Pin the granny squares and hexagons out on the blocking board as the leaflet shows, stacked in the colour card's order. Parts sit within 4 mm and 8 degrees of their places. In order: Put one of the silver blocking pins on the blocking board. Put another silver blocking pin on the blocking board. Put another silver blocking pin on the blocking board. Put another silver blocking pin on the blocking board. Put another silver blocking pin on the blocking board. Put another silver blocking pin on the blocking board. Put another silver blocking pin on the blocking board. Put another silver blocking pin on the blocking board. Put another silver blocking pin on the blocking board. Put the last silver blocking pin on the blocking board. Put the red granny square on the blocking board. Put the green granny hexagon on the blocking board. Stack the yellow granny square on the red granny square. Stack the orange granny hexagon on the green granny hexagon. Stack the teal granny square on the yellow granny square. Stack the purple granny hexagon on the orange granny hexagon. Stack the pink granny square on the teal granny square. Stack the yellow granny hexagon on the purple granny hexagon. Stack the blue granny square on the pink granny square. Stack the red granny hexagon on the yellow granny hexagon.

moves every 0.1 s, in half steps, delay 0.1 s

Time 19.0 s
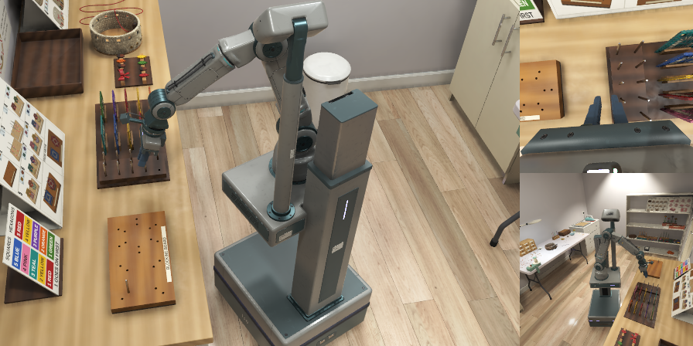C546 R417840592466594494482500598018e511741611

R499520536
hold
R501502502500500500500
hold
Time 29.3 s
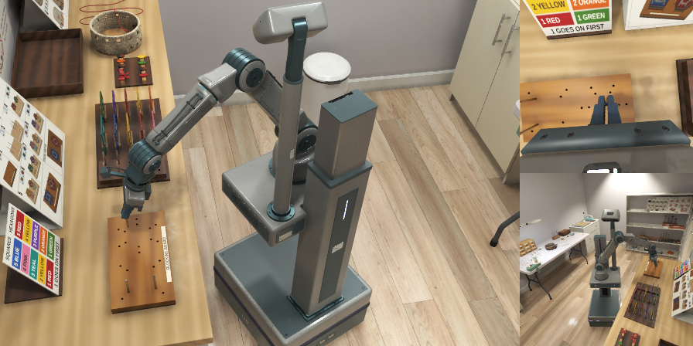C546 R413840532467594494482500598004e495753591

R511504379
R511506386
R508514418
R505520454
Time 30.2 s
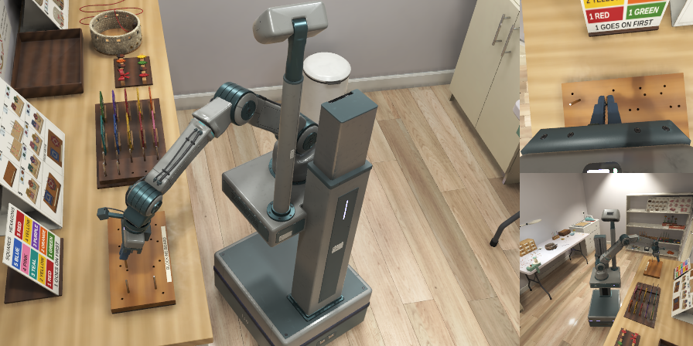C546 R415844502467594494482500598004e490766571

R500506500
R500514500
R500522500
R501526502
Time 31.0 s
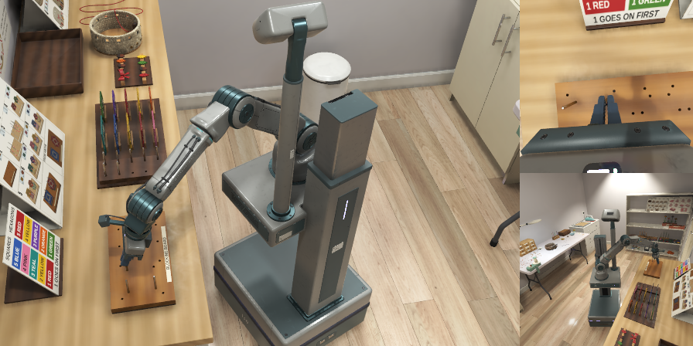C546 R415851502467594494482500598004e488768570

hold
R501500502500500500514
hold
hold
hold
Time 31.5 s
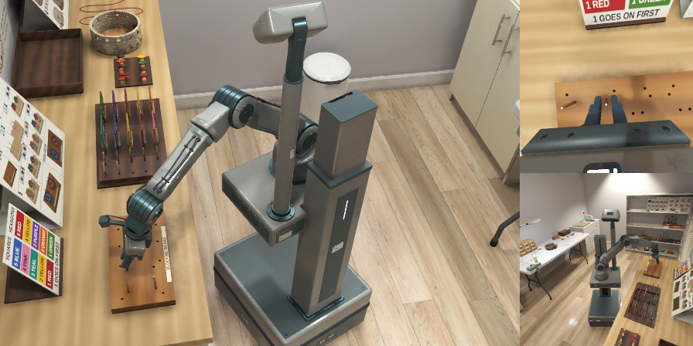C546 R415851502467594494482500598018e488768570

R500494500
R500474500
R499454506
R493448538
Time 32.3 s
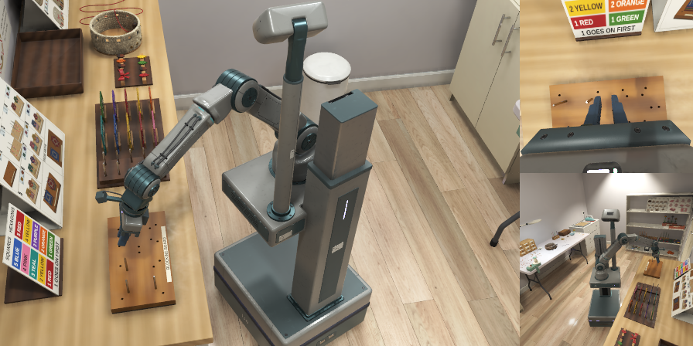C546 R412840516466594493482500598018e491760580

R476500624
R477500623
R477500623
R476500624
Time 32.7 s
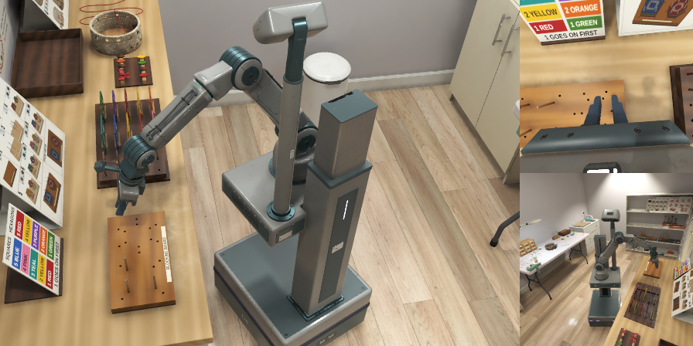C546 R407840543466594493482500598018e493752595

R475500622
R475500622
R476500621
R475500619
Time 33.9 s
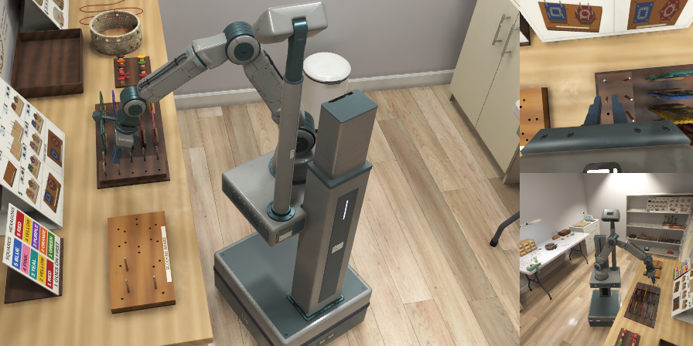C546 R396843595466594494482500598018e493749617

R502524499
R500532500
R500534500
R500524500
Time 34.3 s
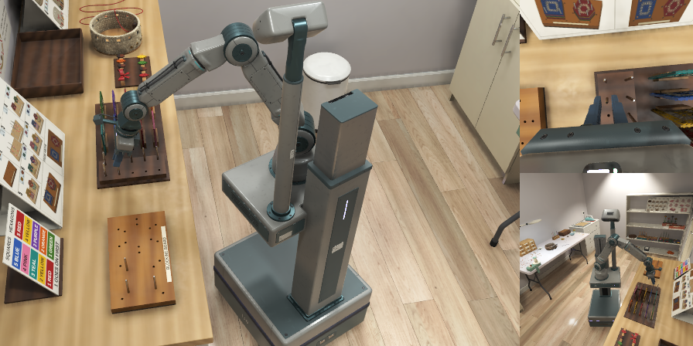C546 R396847595466594494482500598018e491750617

R500510500500500500482
hold
hold
hold
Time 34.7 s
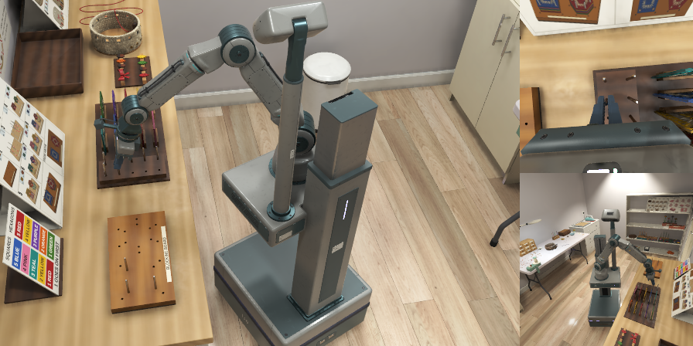C546 R396851595466594494482500598005e489751617

R500496500
R500476500
R504452495
R515442466
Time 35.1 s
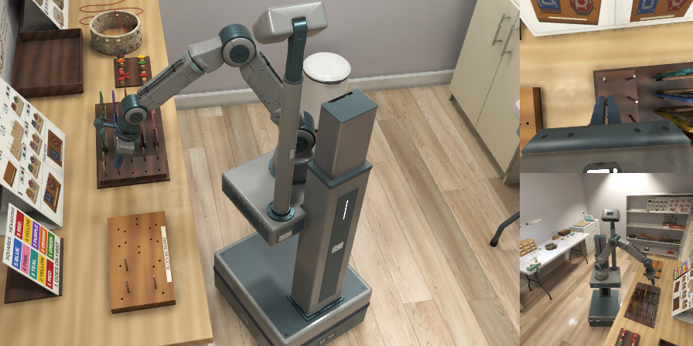C546 R396849595466594494482500598004e490750617

R529450433
R540470404
R547492389
R549502383
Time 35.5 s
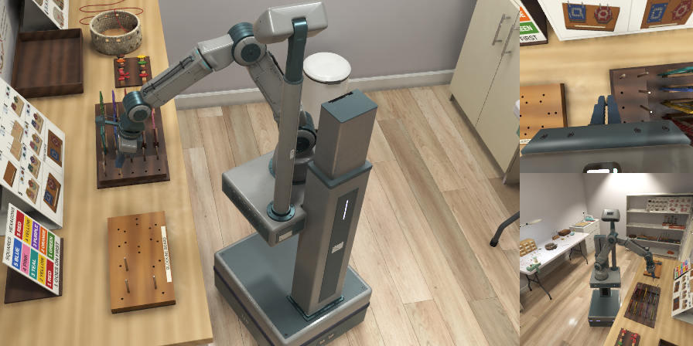C546 R402839582466594494482500598004e497747612

R549504383
R549504383
R548504381
R549504383
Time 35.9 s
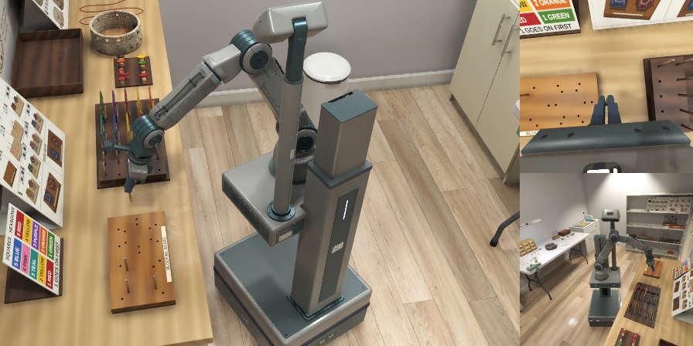C546 R412839556466594494482500598004e499747603

R549502383e506512442
R549504383
R548502381
R547502387
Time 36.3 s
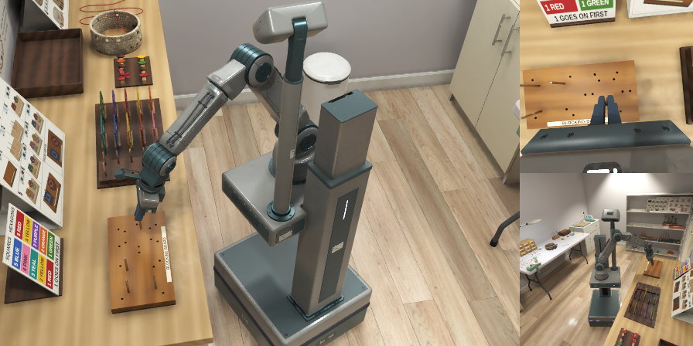C546 R423840530467594494482500598004e500750590

R545504393498500501500
R534514422
R519522455
R507516482
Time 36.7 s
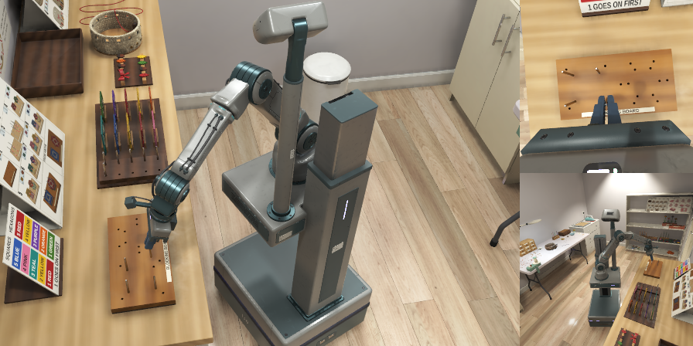C546 R432842508466594494482500598004e500755579

hold
hold
hold
hold
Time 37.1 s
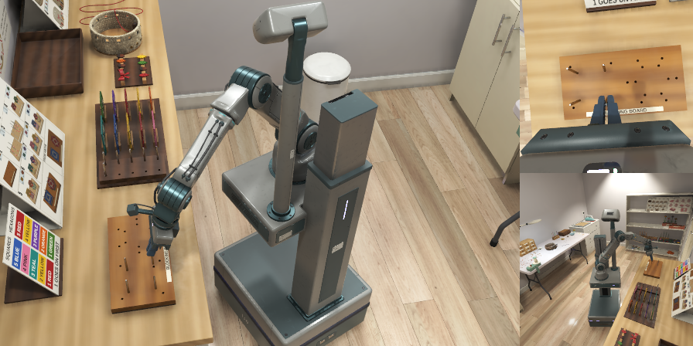C546 R433844506466594493482500598004e500756577

R502506499
R502514499
R500522500
R501526502
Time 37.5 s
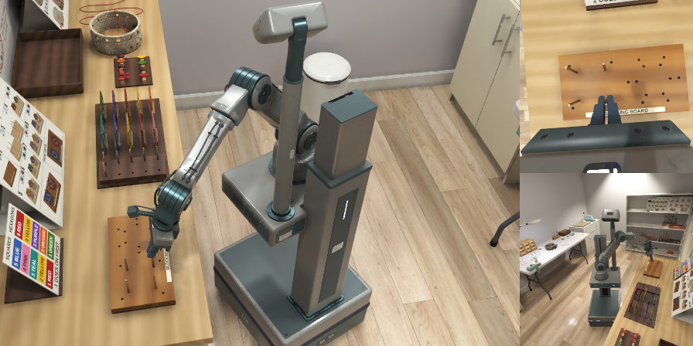C546 R433846505466594493482500598004e499757576

R501526502
R500522500
R500512500
hold
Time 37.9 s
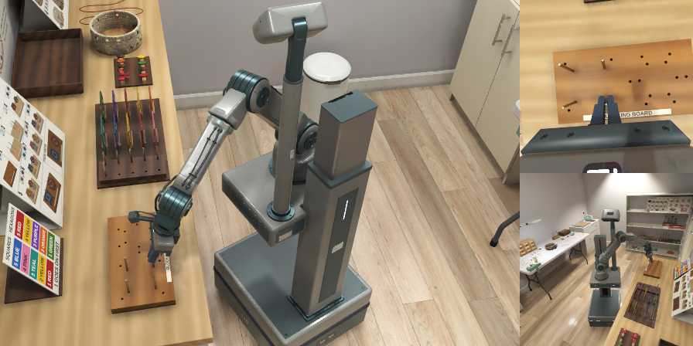C546 R433851506466594494482500598004e498758575

hold
hold
R500500500500500500514
hold
hold
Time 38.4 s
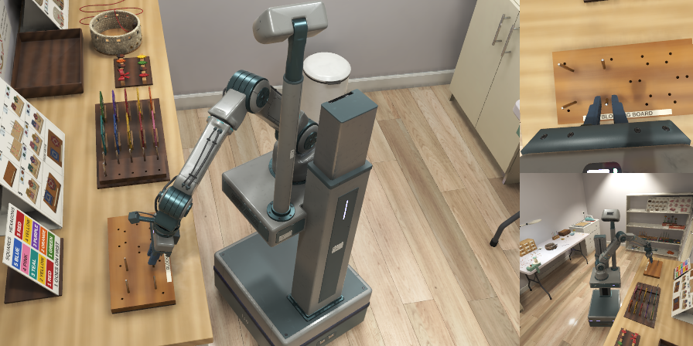C546 R433851506466594493482500598018e498758575

hold
R500484500
R500460500
R490448520
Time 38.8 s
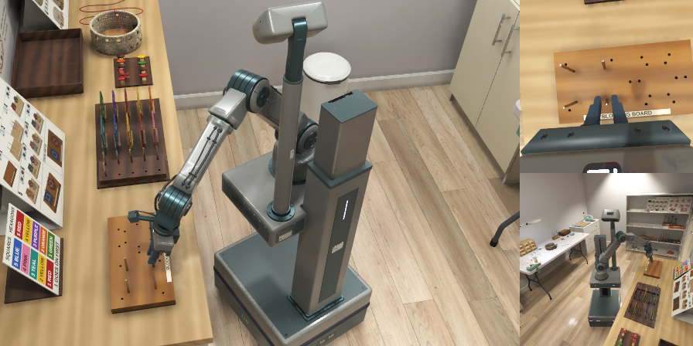C546 R433849505466594493482500598018e498758575

R472450556
R454466588
R444484605
R439496612
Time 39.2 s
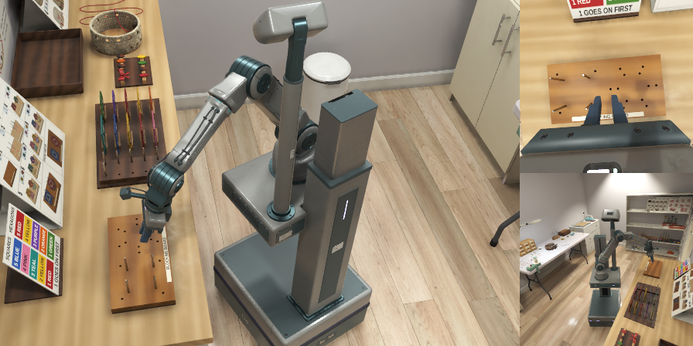C546 R426840519466594493482500598018e499753583

R437500616
R438500617
R439500614
R439500614
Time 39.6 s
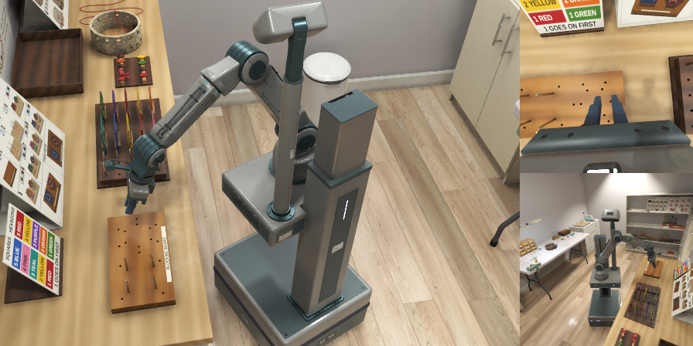C546 R412840544466594493482500598018e497750596

R439500614
R439500614
R439500614
R439500612
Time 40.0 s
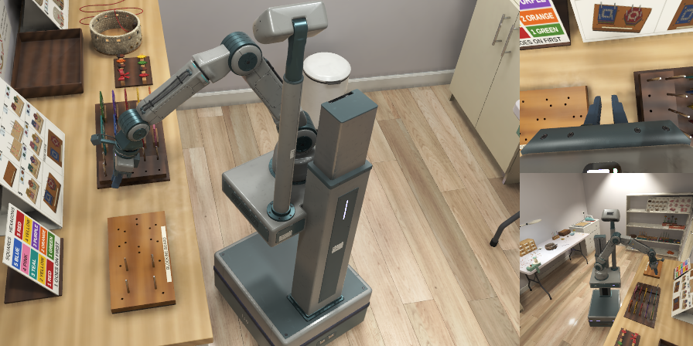C546 R399840569466594493482500598018e493750606

R441500610
R452506592
R468516560
R485518529
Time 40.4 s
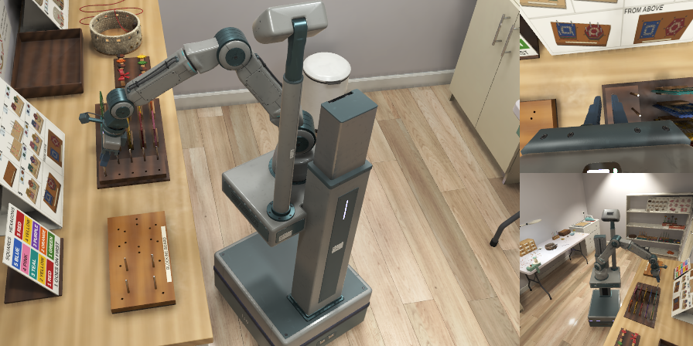C546 R387841591466594494482500598018e486753615

R493510510
R500502503
hold
hold
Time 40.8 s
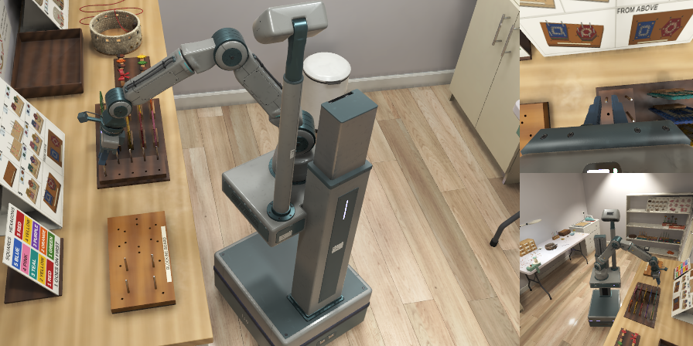C546 R386843593466594494482500598018e484754617

hold
R500510500
R500522500
R500532500
R502534499
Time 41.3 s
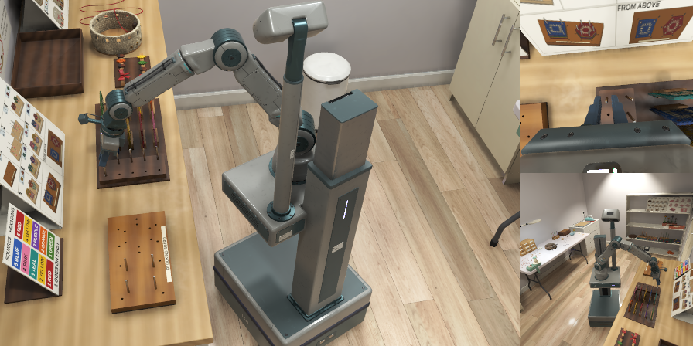C546 R386846593466594494482500598018e484755617

R503524500
R501510502500500500482
hold
R500502500
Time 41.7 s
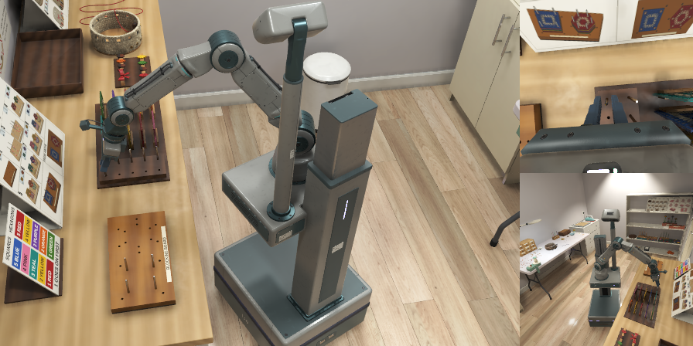C546 R386851593466594494482500598017e482756616

hold
R500496500
R500478500
R502454496
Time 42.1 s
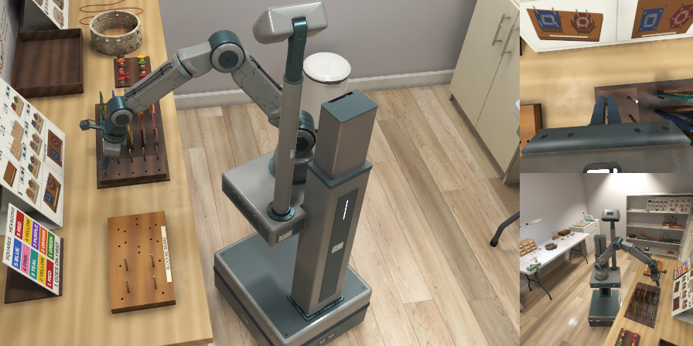C546 R386850593466594494482500598004e482756616

R515442471
R530448440
R542470413
R551492399
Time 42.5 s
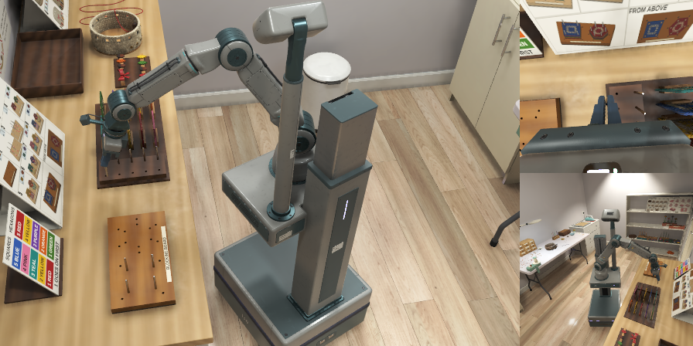C546 R390839584466594494482500598004e487752614

R553502392
R555504391
R555504391
R555504391
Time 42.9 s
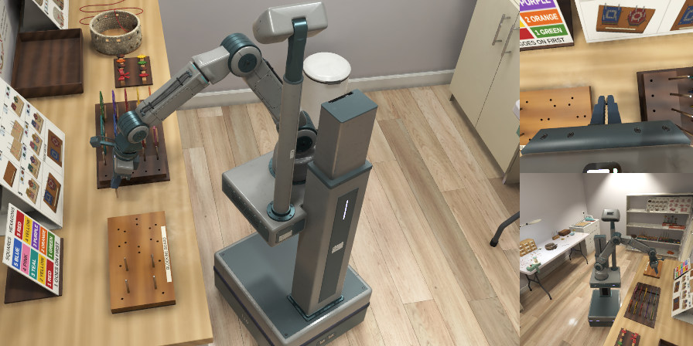C546 R402840560466594494482500598004e492750605

R555504391
R555504391
R553502395
R549506403
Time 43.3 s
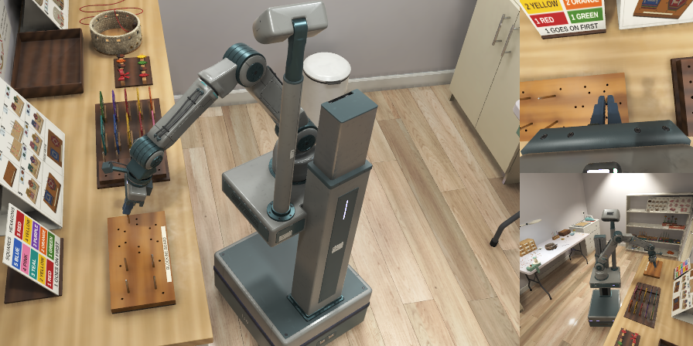C546 R414840536466594494482500598004e495751595

R534514429
R521522459
R508516484
hold
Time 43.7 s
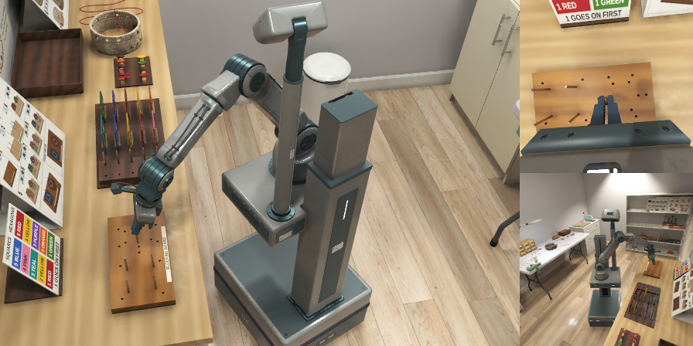C546 R421844523466594494482500598004e496754586

hold
R500506500e504500492
R500512500
R500522500
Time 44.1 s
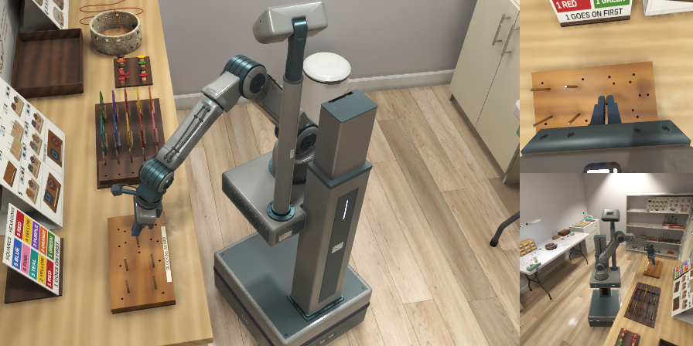C546 R421845523466594493482500598004e496754585

R500528503
R501526502
R501520502
R500510500
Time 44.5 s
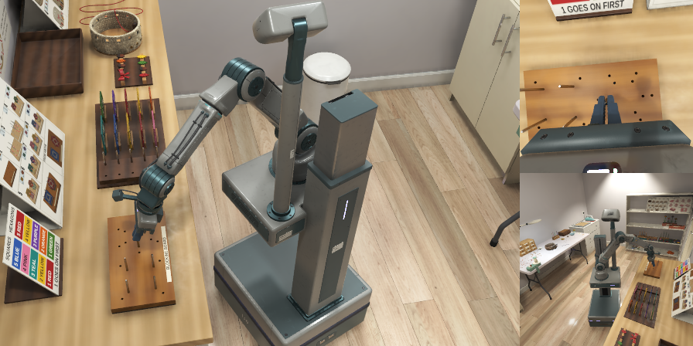C546 R421850523466594494482500598004e495755584

R500504500
hold
hold
R500500500500500500514
hold
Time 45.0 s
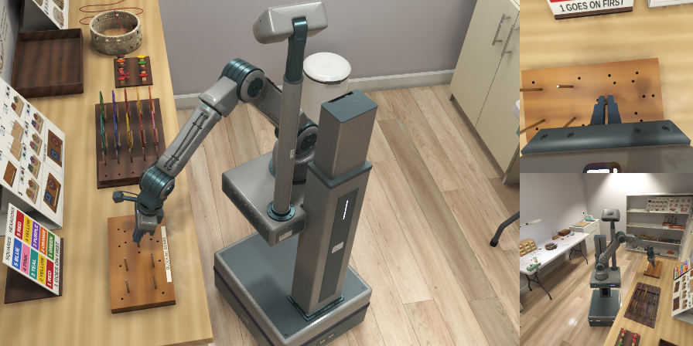C546 R421851523466594494482500598004e494756583

hold
hold
R500484500
R500458500
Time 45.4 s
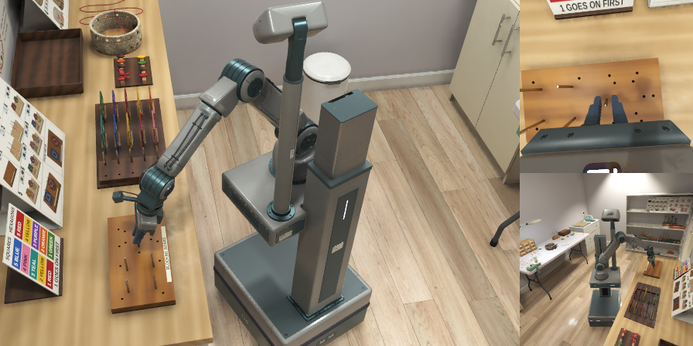C546 R421851523466594494482500598018e494756583

R502446526
R505452569
R507468608
R507484628
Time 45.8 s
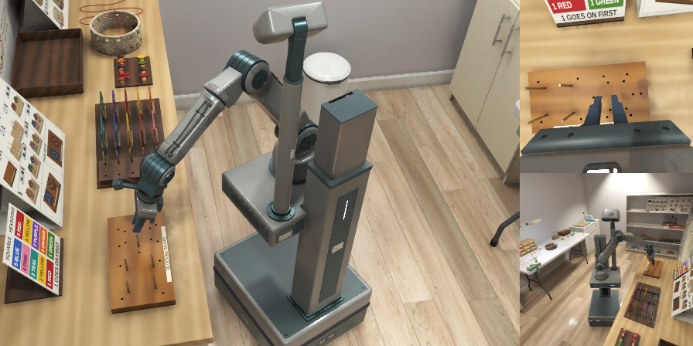C546 R421842530466594494482500598018e498751590

R507498635
R507500635
R509500634
R507500635
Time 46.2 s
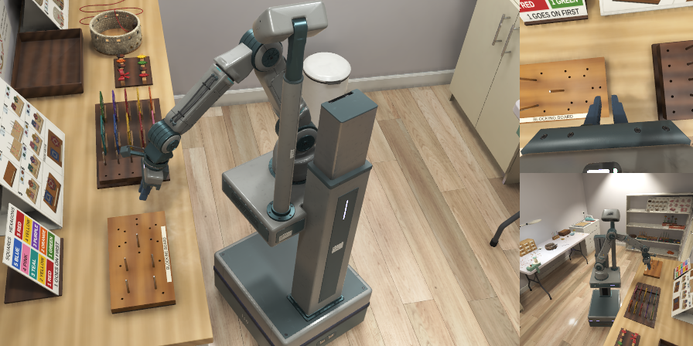C546 R422840558466594493482500598018e507743604

R507500635
R507500635
R509500634
R506500631
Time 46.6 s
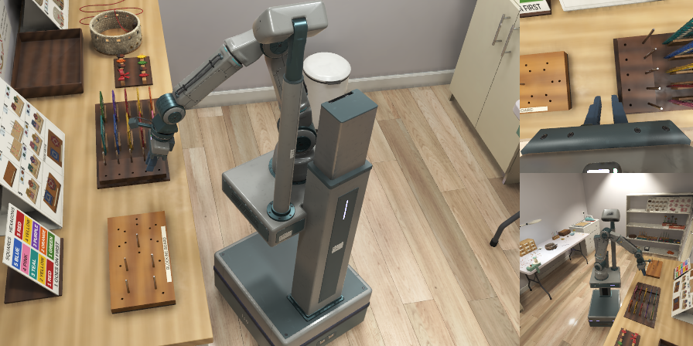C546 R424840588466594493482500598018e516740614

R505506609
R503518573
R502520539
hold
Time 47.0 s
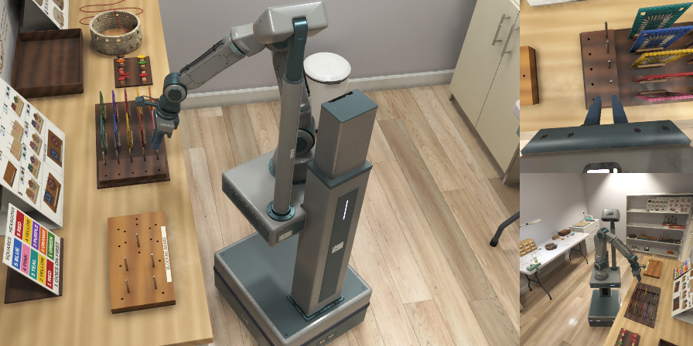C546 R425842611466594494482500598018e518739619

hold
hold
R500500500
R500506500
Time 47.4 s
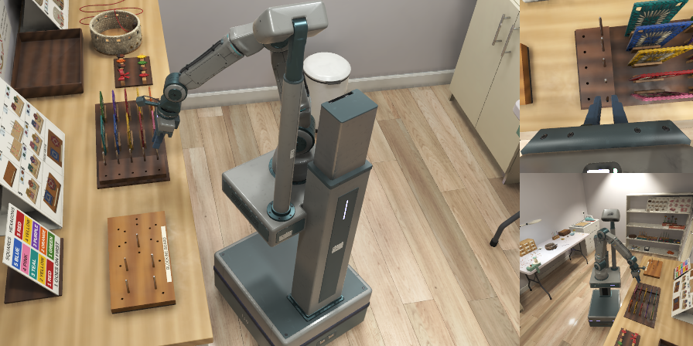C546 R425843613466594494482500598018e518739620

R498516501
R498528501
R498536501
R500530500
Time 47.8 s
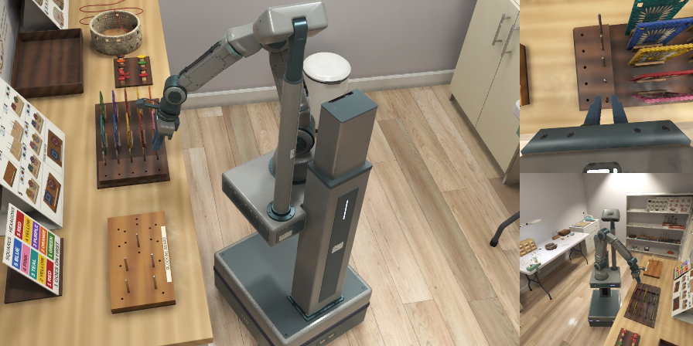C546 R425847613466594494482500598018e516740620

R500516500
R502506499500500500482
hold
hold
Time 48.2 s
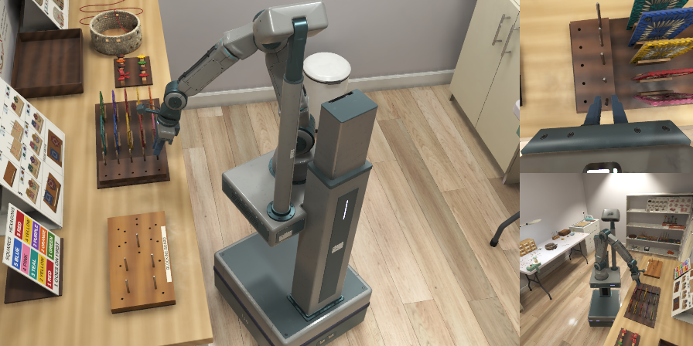C546 R425851613466594494482500598018e513740620

hold
R501484502
R501458502
R496444478
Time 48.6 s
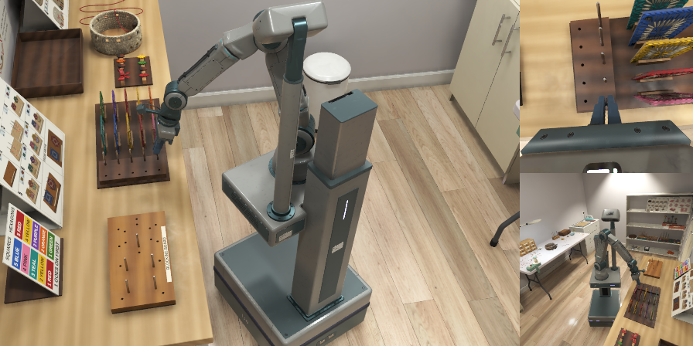C546 R425850613466594494482500598004e514740620

R488446438
R482464403
R481484382
R478500371
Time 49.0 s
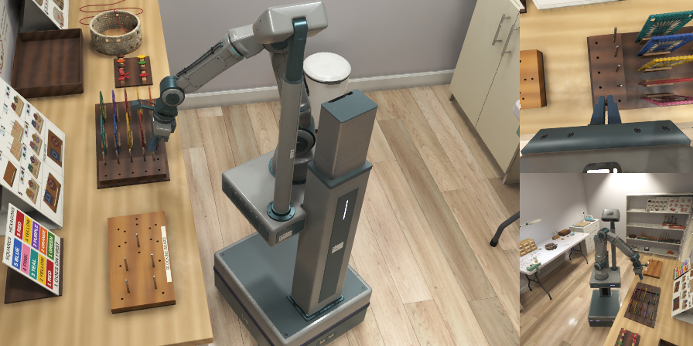C546 R423839601466594494482500598004e517739617

R477506367
R477504367e455520451
R480504367
R480504367
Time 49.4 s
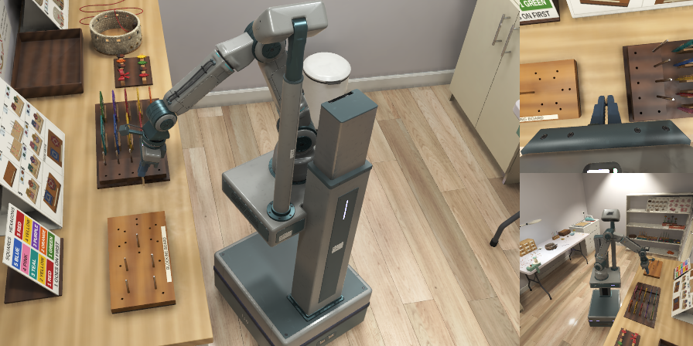C546 R418840573467594494482500598004e508743609

R477504370
R478504371
R481504372
R485508394
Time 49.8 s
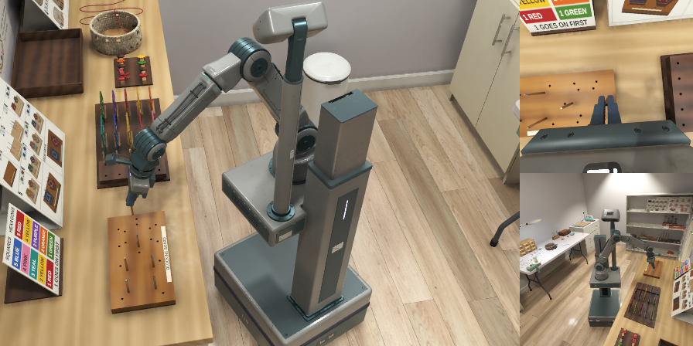C546 R413841544467594494482500598004e497750596

R490518430
R493518465
R496510488
hold
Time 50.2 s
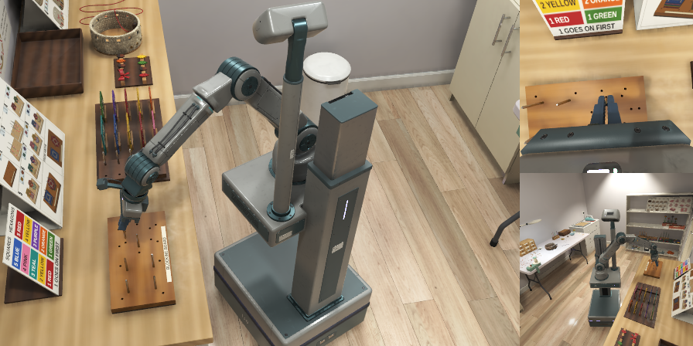C546 R411844527467594494482500598004e491757586

hold
hold
hold
R501504502
R503512500
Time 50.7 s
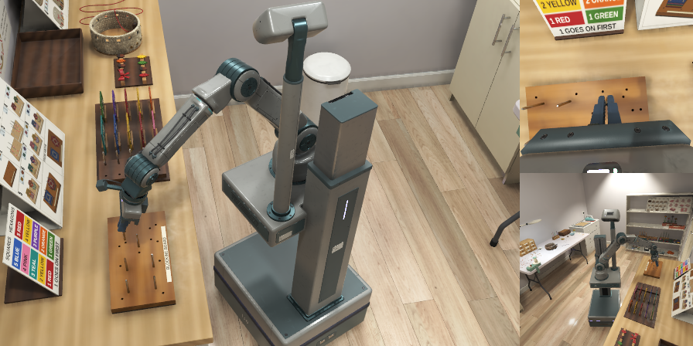C546 R411844526466594494482500598004e491757586

R502522499
R500528500
R500526500
R500522500
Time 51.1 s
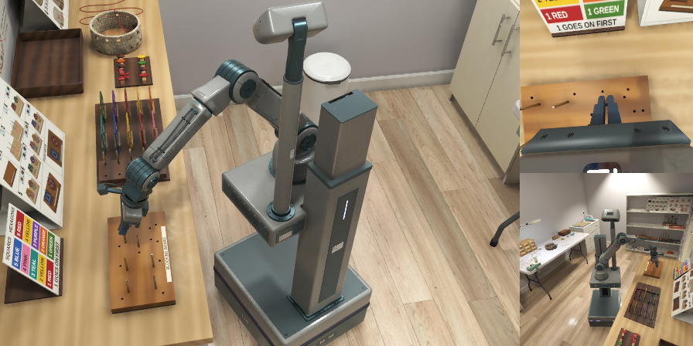C546 R411848527466594494482500598004e490758585

R500512500
hold
hold
hold
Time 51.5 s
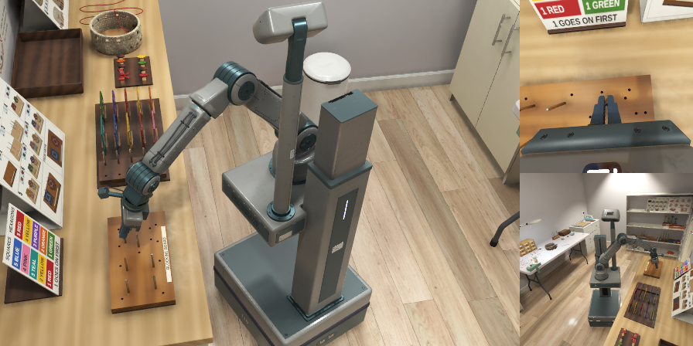C546 R411851526466594494482500598004e489759584

R501500502500500500514
hold
R500500500
hold
